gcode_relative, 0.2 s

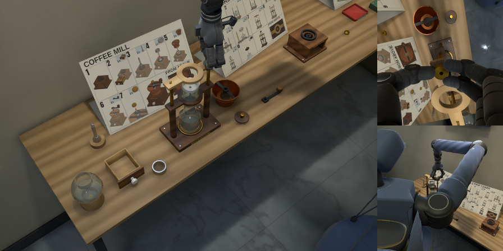R 874 -192 1095, 0 0 -100, -52 85 0, 12, tips 0 -19 158, 15 15 160, -15 16 160. Base. Camera 706 772 2059, 14 -58 -81, -97 -24 0

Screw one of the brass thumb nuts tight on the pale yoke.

G91 G1 X-0.5 Y-0.1 Z-0.2 A0.2 B-0.1 C-19.1 S0.0
